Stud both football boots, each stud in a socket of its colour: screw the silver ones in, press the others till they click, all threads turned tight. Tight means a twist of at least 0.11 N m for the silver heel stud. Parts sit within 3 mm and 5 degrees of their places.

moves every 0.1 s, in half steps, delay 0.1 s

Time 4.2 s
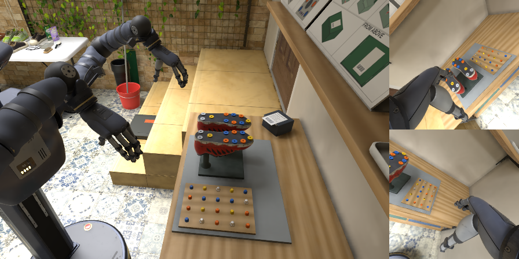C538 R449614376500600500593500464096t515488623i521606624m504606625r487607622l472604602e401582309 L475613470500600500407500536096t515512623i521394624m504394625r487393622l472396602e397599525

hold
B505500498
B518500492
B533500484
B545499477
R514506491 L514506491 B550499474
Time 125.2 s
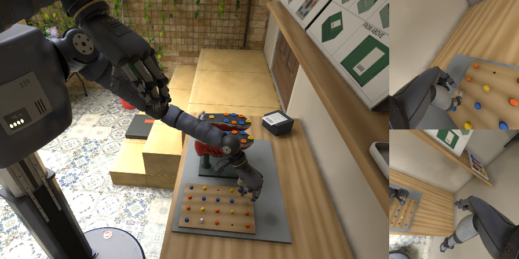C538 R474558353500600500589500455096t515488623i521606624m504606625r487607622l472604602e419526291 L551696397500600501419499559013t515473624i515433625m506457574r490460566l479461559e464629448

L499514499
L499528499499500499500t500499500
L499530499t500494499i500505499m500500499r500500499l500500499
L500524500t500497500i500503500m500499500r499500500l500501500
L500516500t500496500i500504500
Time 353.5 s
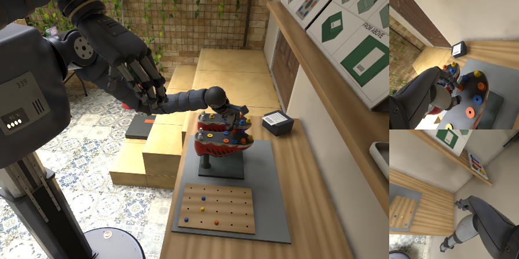C538 R473558352500600500589500455096t515488623i521606624m504606625r487607622l472604602e419526291 L538655449503600501441503419020t515471625i524437624m507435625r490459565l479461560e452633461

L496532496t500502500i500494503m500498500
L496510496i500493503
L496490496497502509500i501493503
L493476490499504504500e509492506
L487468476499506501500i500499500
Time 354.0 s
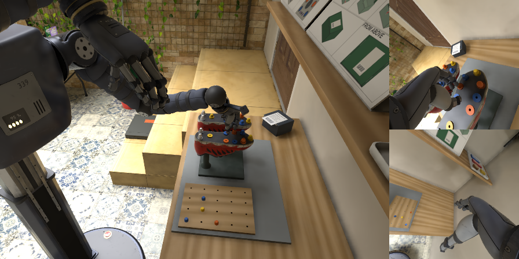C538 R474559352500600500589500455096t515488623i521606624m504606625r487607622l472604602e419526291 L537654448501600501440501420026t515473625i524431626m507434625r490460566l479461560e453633460

L471478450499512501500i500502499
L456492427500516500500i500503499
L452508417500520500500
L453520416499524501500
L455532417499526501500e474518486
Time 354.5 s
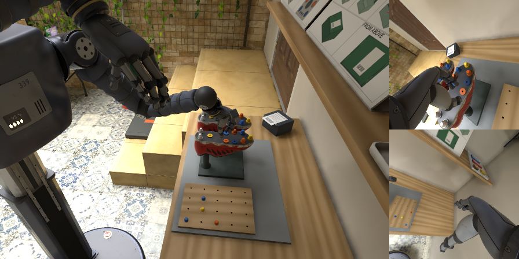C538 R473558352500600500589500455096t515488623i521606624m504606625r487607622l472604602e419526291 L529650434501600500431501428025t515473625i524433626m507434625r490460566l479461560e451636458

L455540420500524500500e472518489
L458548426500524500500
L459558430499526501500
L464568437500526500500
L469578445500526500500
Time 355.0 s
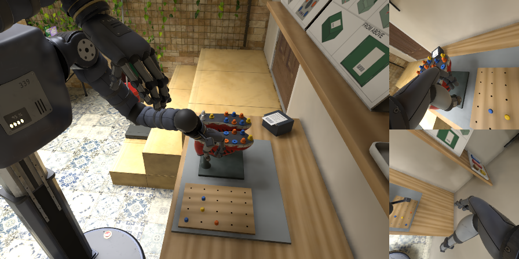C538 R474558353500600500589500455096t515488623i521606624m504606625r487607622l472604602e419526291 L516662413500600500415500447025t515473625i524433626m507434625r490460566l479461560e442641455

L477586458500524500500
L481590468499524501500e473506513
L485590478497524500500e479502516
L491584486499522499500e483500514
L496564493500518500500
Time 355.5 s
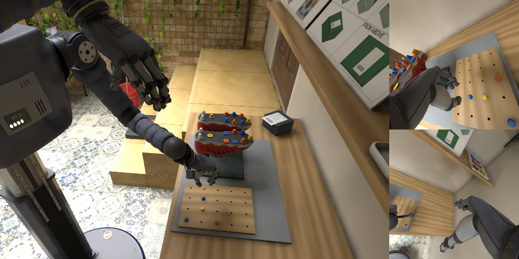C538 R474558353500600500589500455096t515488623i521606624m504606625r487607622l472604602e419526291 L510685402500600501405500468025t515473625i524433626m507434625r490460566l479461560e434644456

L499542499500512500500
L501520501
L501506501
hold
hold
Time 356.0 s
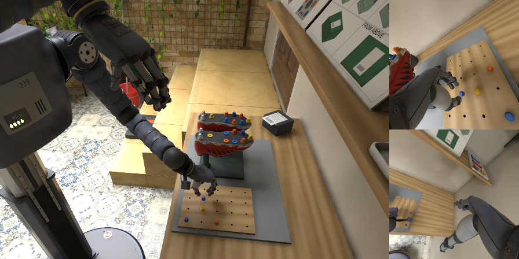C538 R474558353500600500589500455096t515488623i521606624m504606625r487607622l472604602e419526291 L510696401500600501403500477025t515473625i524433626m507434625r490460566l479461560e433644457

L500514500
L500528500497500500500t500499500i500502500
L500530500t501495499i499504499m500502499r500500499l500500499
L500526500t500496500i500504500m500503500r499500500l500501500
L500516500t500496500i500505500m500505500
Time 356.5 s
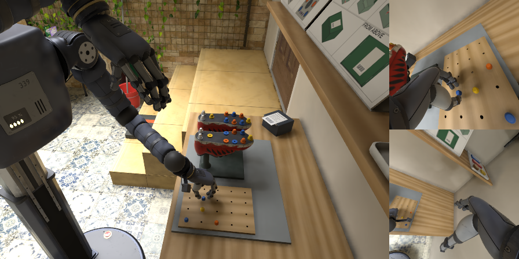C538 R474558353500600500589500455096t515488623i521606624m504606625r487607622l472604602e419526291 L510701401500600499403500477020t515470624i524436625m507435625r490460566l479461559e432644457

L500506500t500497500i500505500r500500501
Lt500496500i500506500m500505500
Lt500496500i500506500m500505500l500499500
Lt500501500i500506500m500505500
Li500501499m500505500
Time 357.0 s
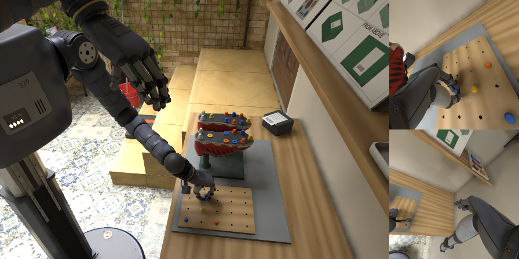C538 R474558353500600500589500455096t515488623i521606624m504606625r487607622l472604602e419526291 L510702401500600499403500477010t515467625i524443626m507442625r490460566l478461560e432644456

Lt501496499i499503499m500501500
Lt501489498i499503499m499501499r500500498l501500498
Lt501488497r500500497
Lt501491498i499504499r500500497l501500497
Lt501493498r500500497
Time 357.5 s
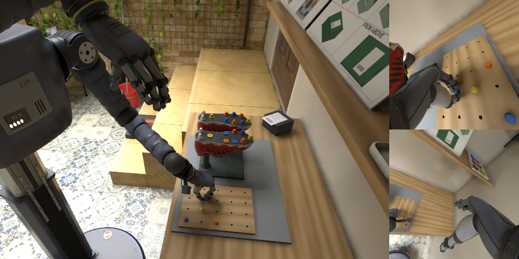C538 R474558353500600500589500455096t515488623i521606624m504606625r487607622l472604602e419526291 L510702401500600499403500477008t515466624i524444626m506443625r490460564l479461558e432644456

L500494500500498500500i499505498m500503498r500500497l500500498
L499484501500494500500r500500497l500500498
L501466504500486500500r500500497l500500498
L504450504500482500500t501492498r500499498l500499498
L510432510500476500500m500502500l500499498
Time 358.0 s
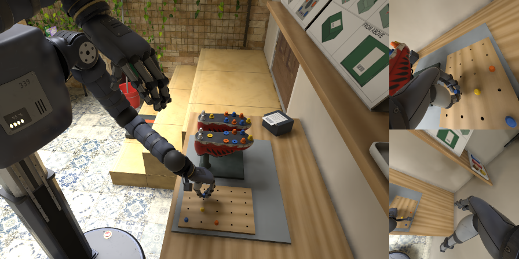C538 R474558353500600500589500455096t515488623i521606624m504606625r487607622l472604602e419526291 L510697402500600499405500470008t515466624i524444626m506443624r490460560l479460554e431645455

L517418520500472500500r500499499e522498488
L526410528501472501500e534492491
L533408538501472501500m500503499r499499499l500499499
L539410546500472500500
L543414553500470500500
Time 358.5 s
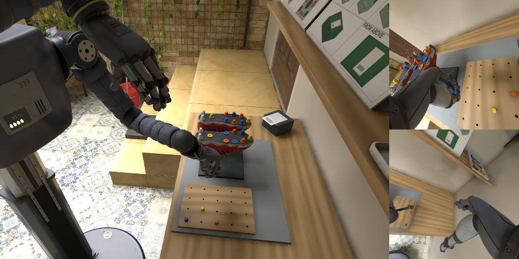C538 R474558353500600500589500455096t515488623i521606624m504606625r487607622l472604602e419526291 L516674409500600499416500446008t514466624i524444626m506443625r490459558l478459553e438643452

L548420557501470501500
L551426560501472501500
L555432564500472500500
L556438566500472500500e558466503
L555452564501472499500
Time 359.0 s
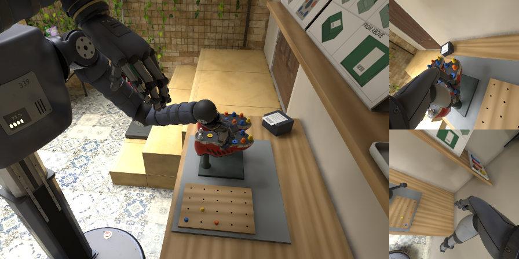C538 R474558353500600500589500455096t515488623i521606624m504606625r487607622l472604602e419526291 L531653425500600499433499425008t514466624i524444626m506443625r490458558l478459552e451638450

L548468557501476499500
L533490540501482501500
L520506522501488501500
L509508508501494499500
L501504501
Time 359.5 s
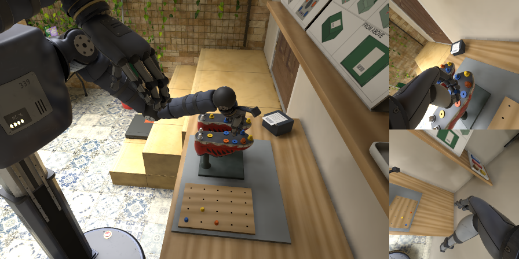C538 R474558353500600500589500455096t515488623i521606624m504606625r487607622l472604602e419526291 L540649437499600500448499415008t514466624i524444626m506443625r490458558l478459552e461632450

hold
hold
hold
L499516499
L499532499
L499532499
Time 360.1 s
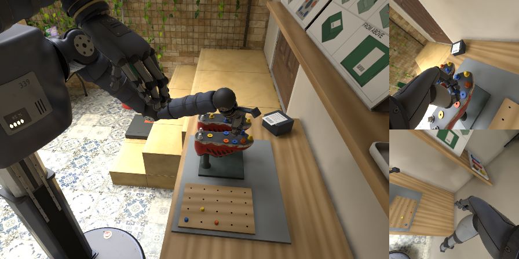C538 R474558353500600500589500455096t515488623i521606624m504606625r487607622l472604602e419526291 L540650437500600500448500415008t514466624i524444626m506443625r490458558l478459552e460632449

L499522499
L500516500
L500514500
hold
hold
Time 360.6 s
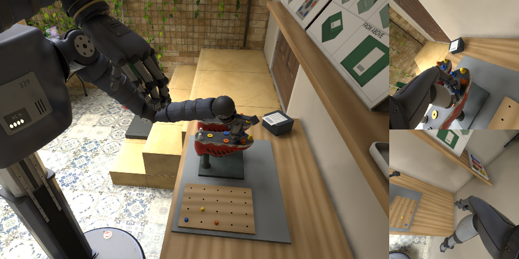C538 R474558353500600500589500455096t515488623i521606624m504606625r487607622l472604602e419526291 L540657436500600500448500415008t514466624i524444626m506443625r490458558l478459552e458634449

Lt501494499i499504499m500502499r500499499
L499500501t500498500i500501500m500501500r500500499
L499498501t500501500i500499500m500499500r500501500
L500496500t500502500i500498500m500498500r500500501
L500488500t500503500i500497500m500496500
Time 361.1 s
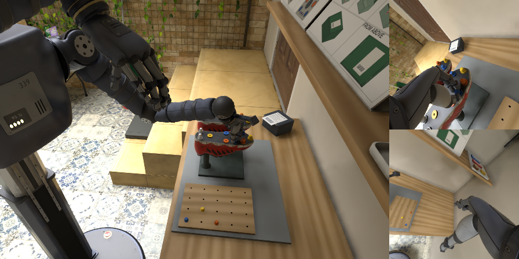C538 R474558353500600500589500455096t515488623i521606624m504606625r487607622l472604602e419526291 L540657436500600500448500415009t514467625i524443626m506443626r490458557l478459552e458634449

L499482499t500504500i500496500m500495500
L491482494i500493500m500494500r500500502l500501502
L483486489m500496500l501503503
L480494486r500503504l500501503
L481504488r500502504l500500502
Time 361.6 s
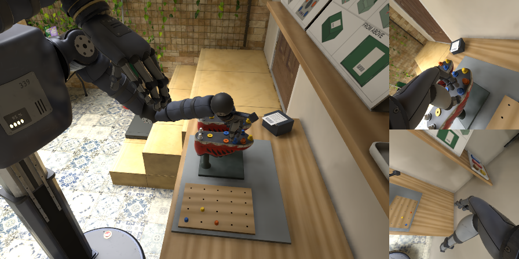C538 R474558353500600500589500455096t515488623i521606624m504606625r487607622l472604602e419526291 L538653435500600500448500415021t514471625i524436626m506436625r490458560l478460554e458634449

L490512493t501500500l500500502
L497518497r500500502
L499528499r500500502l501500502
L499538499i499500500
L499538499l500500502
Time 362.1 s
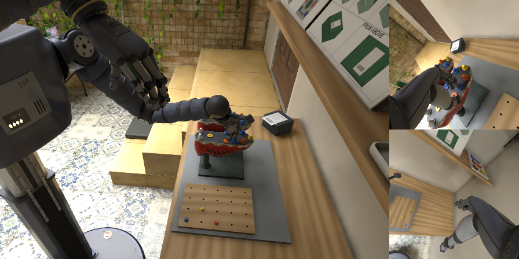C538 R473558353500600500589500455096t515488623i521606624m504606625r487607622l472604602e419526291 L536654434502600500448501415021t515471625i524436625m506435625r490461564l478461557e456635449

Lr500499501
L497536497l500500501
L497536497497500509500
L496532496t500502500i500496502m500498500e497502503
L496512496i500495502
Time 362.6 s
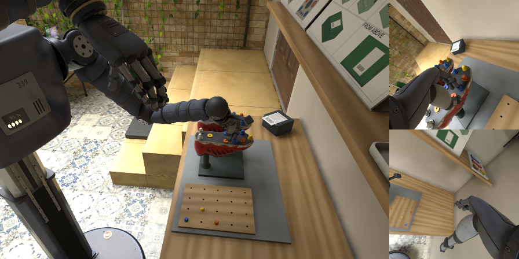C538 R473558352500600500589500455096t515488623i521606624m504606625r487607622l472604602e419526291 L537655434504600501448503414021t515471625i523437624m506435625r490460566l478461559e456635449

L496492496i500495502
L490484487497504506500i500496501
L480482472497508503500i500499500
L461498451499514501500i500501499
L448516436500520500500i500502499
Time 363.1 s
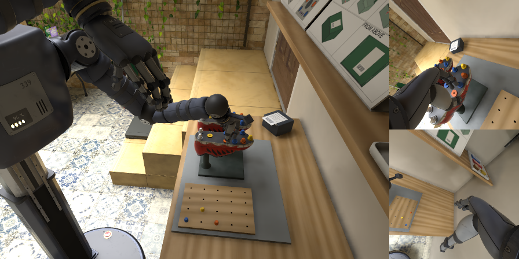C538 R474559353500600500589500455096t515488623i521606624m504606625r487607622l472604602e419526291 L534652431500600500445500416026t515473625i523431626m506433625r490460566l478460559e456635449

L444532426500526500500
L443540420500528500500e459522494
L443546420500530500500e459520496
L442550422500532500500e457520495
L441550423500532500500e459520494
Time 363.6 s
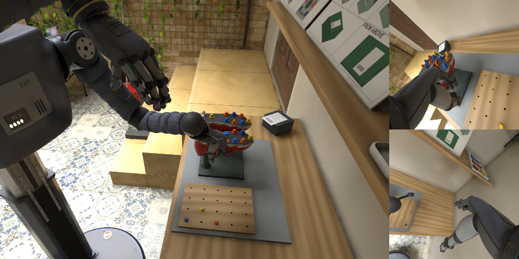C538 R474558353500600500589500455096t515488623i521606624m504606625r487607622l472604602e419526291 L519661411501600500427500432025t515473625i523433625m506433625r490460566l478460559e446641447

L441550423499532501500e463518492
L442552422499532501500e464514491
L444554423500530500500e467512491
L446558426500530500500e470510491
L451564433500532500500e473510493
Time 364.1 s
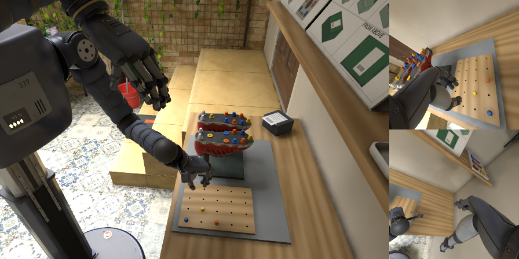C538 R474558353500600500589500455096t515488623i521606624m504606625r487607622l472604602e419526291 L502675390500600500410500456025t515473625i523433625m506433625r490460566l478460559e436646444

L461570448499530501500e477506503
L473572465497526500500e485502510
L487558485499520499500
L496542496500514500500
L500522500499508501500
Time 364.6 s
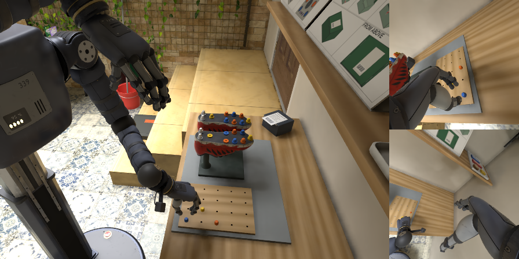C538 R474558353500600500589500455096t515488623i521606624m504606625r487607622l472604602e419526291 L493693378500600500402500481025t515473625i523433625m506433625r490460566l478460559e431647445

hold
hold
hold
hold
L501516501501500499500
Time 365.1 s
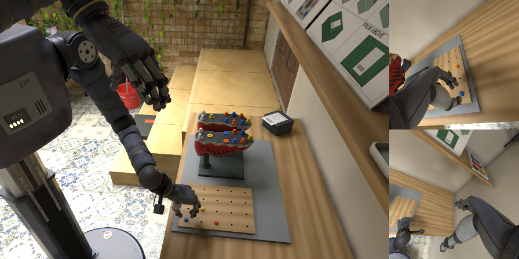C538 R474558353500600500589500455096t515488623i521606624m504606625r487607622l472604602e419526291 L493695377500600500401500484025t515473625i523433625m506433625r490460566l478460559e431647446

L503530503t500498500i500503500m500502500
L501532501t500494498i500502499m500502499r500500499
L500524500t500496500i500503500m500503500r500501500
L499516499t500496500i500504500m500505500r500500501
hold
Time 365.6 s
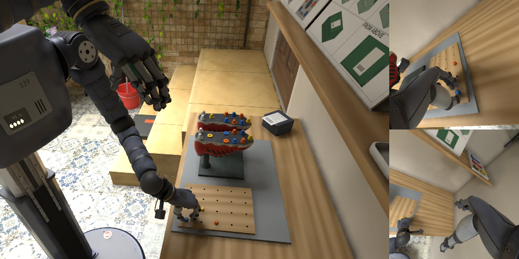C538 R474558353500600500589500455096t515488623i521606624m504606625r487607622l472604602e419526291 L493702378500600500401500484018t515469624i523436625m506436625r490460566l478460559e430647445

Lt500496500i500505500m500505500
Lt500495500i500504500m500505500
Lt500500499i500505500m500505500r500500499
Lt500501500i500505500m500505500
Lt500497499i500500499m500501499
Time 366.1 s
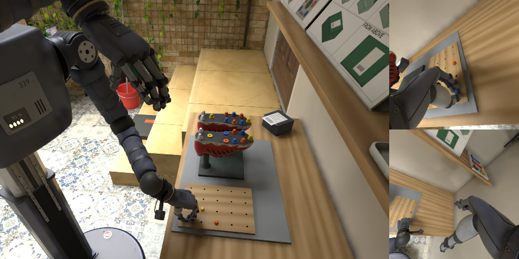C538 R474558353500600500589500455096t515488623i521606624m504606625r487607622l472604602e419526291 L493702378500600500401500484010t515468625i524442626m506443626r490460566l478461559e430647445

Lt501490498i500500499m500501499r500500499l501500499
Lt501488497i500501499m500501498r500500497l501500497
Lt501491498m500503499
Li499503499r500500497l500500498
L501494501500502500500t500493498m500504499r500500497l500500498
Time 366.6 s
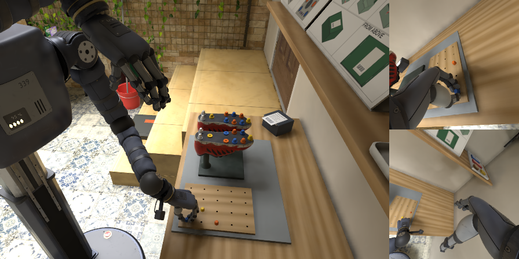C538 R474558353500600500589500455096t515488623i521606624m504606625r487607622l472604602e419526291 L493702378500600500401500484008t515465624i524442625m506443625r490460563l479460557e430647445

L501484501500506500500l500499498
L503468506500512500500m500504498r500500497l501499498
L506452511500518500500
L512436522500522500500r500499498l500499498e525482549
L518424534500524500500e534474560
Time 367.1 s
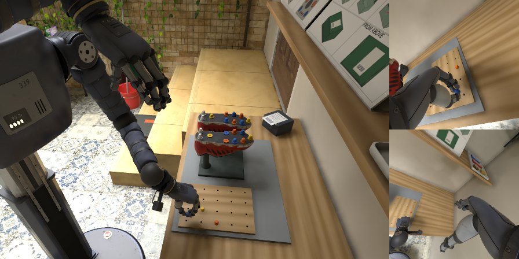C538 R474558352500600500589500455096t515488623i521606624m504606625r487607622l472604602e419526291 L494694379500600500400500495008t515465624i524442625m507443625r490460559l479459554e431646449

L525422546500524500500e535466570
L529426556500526500500r500499499
L532432562499526501500
L535436564499526501500
L538440570500526500500
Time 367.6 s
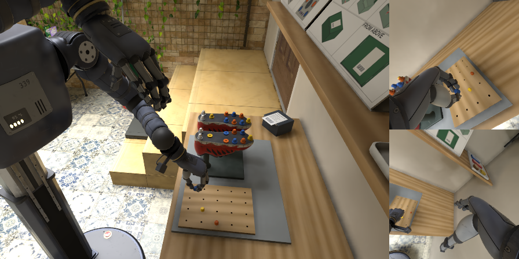C538 R474558353500600500589500455096t515488623i521606624m504606625r487607622l472604602e419526291 L502674394500600500402500519008t515465624i524442625m507443625r490458558l478459552e440636469

L538446573500526500500
L539452574501526501500
L541452576501526501500
L541456579500526500500
L541458579500526500500
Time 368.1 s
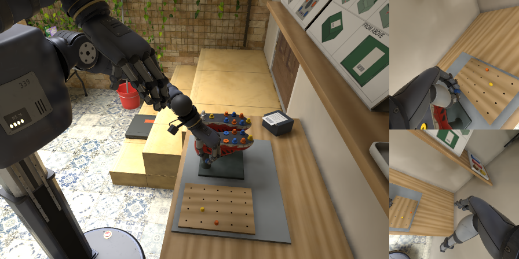C538 R474558353500600500589500455096t515488623i521606624m504606625r487607622l472604602e419526291 L513659414500600501410500543008t515465624i524442625m507443625r490458558l478459552e447615490

L541462579499526501500
L542464580499524501500
L542468583500524500500
L542472583500526500500
L542478577500524500500
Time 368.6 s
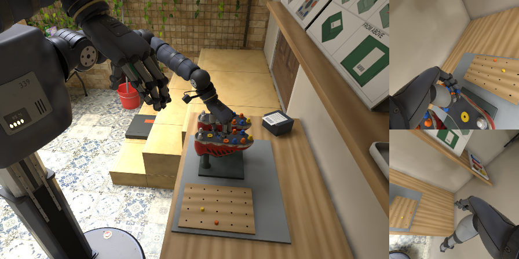C538 R474558353500600500589500455096t515488623i521606624m504606625r487607622l472604602e419526291 L525650436501600500423500563008t515465624i524442625m507443625r490458558l478459552e449585503

L538486567500520500500
L525500549499516501500
L515510528500512500500
L504512513
L500504503500502500500
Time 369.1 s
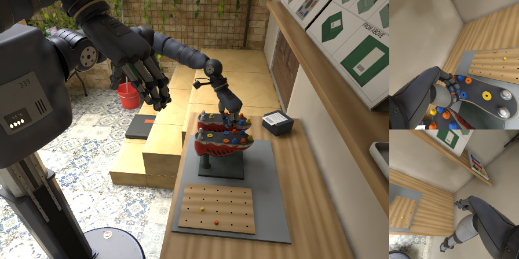C538 R474558353500600500589500455096t515488623i521606624m504606625r487607622l472604602e419526291 L533649450501600500433501574008t515465624i524442625m507443625r490458558l478459552e450581504

hold
hold
hold
hold
L500518500501502501500
L500534500
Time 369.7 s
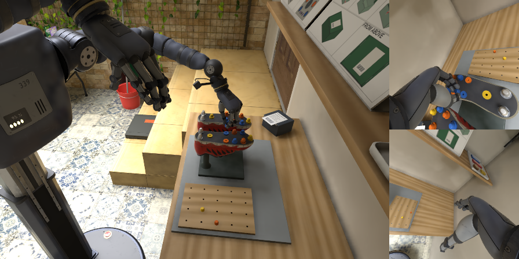C538 R474558353500600500589500455096t515488623i521606624m504606625r487607622l472604602e419526291 L533649450501600500433501575008t515465624i524442625m507443625r490458558l478459552e450582504

L500534500
L500524500
L500516500
L500514500
hold
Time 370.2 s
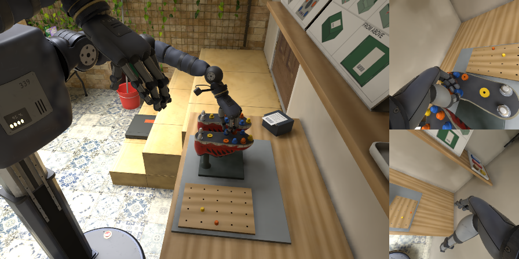C538 R474558353500600500589500455096t515488623i521606624m504606625r487607622l472604602e419526291 L533656450500600500434500575008t515465624i524442625m507443625r490458558l478459552e450589502

hold
hold
Lt500494499i500502500m500503499
L499500501t500498500i500501500m500501500
L499498501t500501500i500499500m500499500
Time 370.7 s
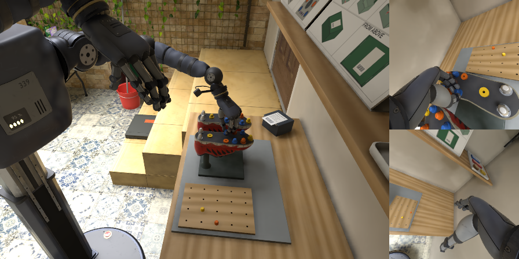C538 R474558353500600500589500455096t515488623i521606624m504606625r487607622l472604602e419526291 L533657450500600500434500575008t515466625i524442625m507443625r490458558l478459552e450590502

L500498500t500502500i500498500m500498500
L500490500t500503500i500496500m500496500
L499482501t500504500i500495500m500495500
L496480510m500494500r500500502l500502502
L493484516l500502504
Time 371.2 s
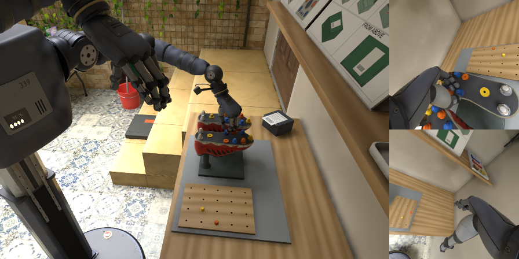C538 R474558353500600500589500455096t515488623i521606624m504606625r487607622l472604602e419526291 L533654451500600500434500575017t515470625i524437625m507438625r490458558l478459552e450588502

L493494519i500499500r500501506l500500503
L495504517l500500503e499484504
L496512513r500501505l500500502
L499518504r500500502
L499528501r500500502l500500502
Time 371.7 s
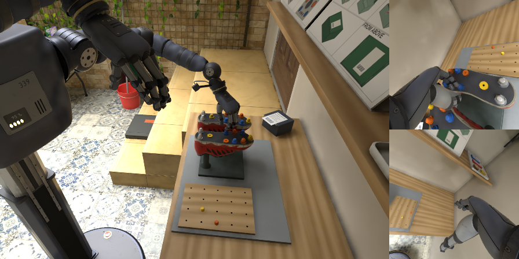C538 R474558353500600500589500455096t515488623i521606624m504606625r487607622l472604602e419526291 L532654454500600500434500575021t515471625i524436625m507435625r490460565l478460557e448583504

L497536503i500498501
L496538504i500496502l501500501
Li500494503l501501501
L494534509503500506500
Li501491504
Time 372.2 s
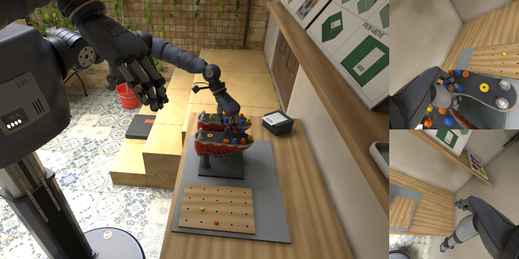C538 R473558352500600500589500455096t515488623i521606624m504606625r487607622l472604602e419526291 L533655453502600498434503575018t515471625i523441623m507435625r490460566l479461560e448586503

L495530511t500502500i501487504m500498500
L495512511i501486504
L494492509i501485503
L499482499i501487502
L501476484i501495500
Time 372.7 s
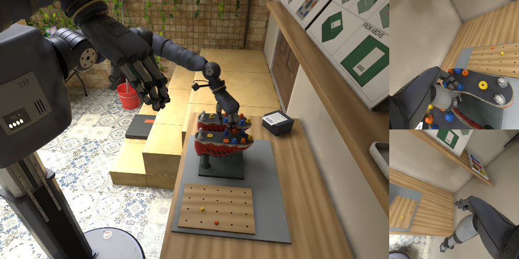C538 R474558353500600500589500455096t515488623i521606624m504606625r487607622l472604602e419526291 L532653455500600500434500575028t515473625i524428627m507433625r490460566l479461560e448583504

L494474463i500505499
L488476444i500508498
L487480427
L489486414
L490490407
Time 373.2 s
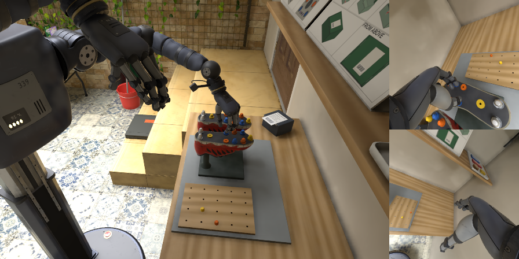C538 R473558352500600500589500455096t515488623i521606624m504606625r487607622l472604602e419526291 L529647441500600500434500575025t515473625i524433625m507433625r490460566l479461560e451581503

L489492405
L487490404
L487490404
L487490404
L487490407
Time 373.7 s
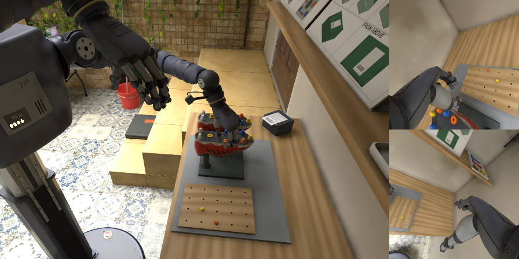C538 R474558353500600500589500455096t515488623i521606624m504606625r487607622l472604602e419526291 L526645415500600500434500575025t515473625i524433625m507433625r490460566l479461560e457598494

L489488408
L487484407
L487476410
L487470413
L487464415
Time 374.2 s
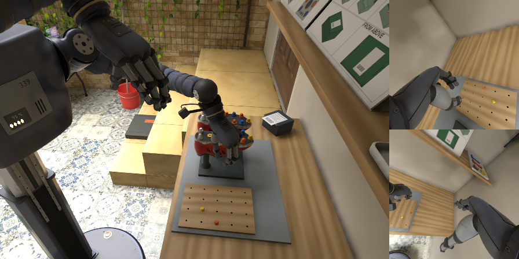C538 R474558353500600500589500455096t515488623i521606624m504606625r487607622l472604602e419526291 L522640390500600500434500575025t515473625i524433625m507433625r490460566l479461560e466610477

L489464425
L492482448
L495502470
L498508490
L501504499
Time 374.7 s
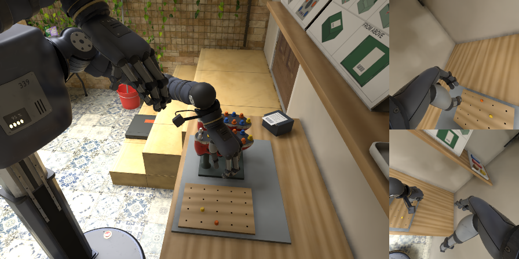C538 R474558352500600500589500455096t515488623i521606624m504606625r487607622l472604602e419526291 L520635375500600500434499575025t515473625i524433625m507433625r490460566l479461560e473613462

L500502500
hold
hold
hold
hold
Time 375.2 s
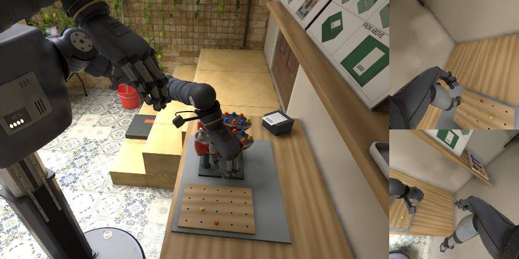C538 R474558353500600500589500455096t515488623i521606624m504606625r487607622l472604602e419526291 L520636375500600500434500575025t515473625i524433625m507433625r490460566l479461560e473614462

L500498500
L501494493500498497500e494522480
L503490486500494494500e485544458
L503490483500488494500e476556441
L504492490499482496500e469560434
L500500503500480500500e462560433
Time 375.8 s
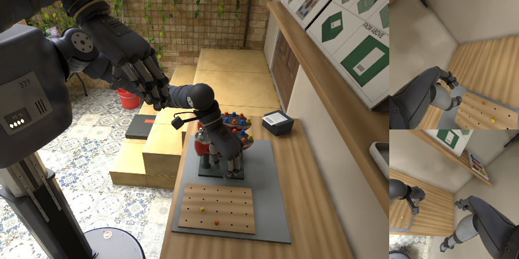C538 R474558353500600500589500455096t515488623i521606624m504606625r487607622l472604602e419526291 L521634372503600500431502572025t515473625i524433625m507433625r490460566l479461560e470621454

L499508513501478504500e459552438
L497510517501482504500e465538452
L496508513501488504500e477522472
hold
hold
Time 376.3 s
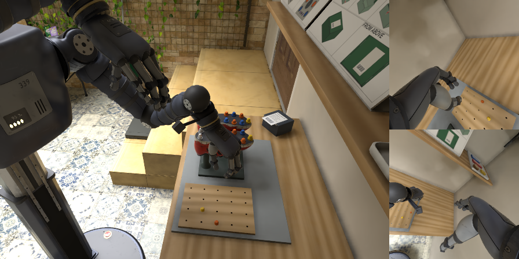C538 R474558353500600500589500455096t515488623i521606624m504606625r487607622l472604602e419526291 L520635375500600500419500559025t515473625i524433625m507433625r490460566l479461560e461633440

hold
L500512500
L500526500
L500544500
L500558500
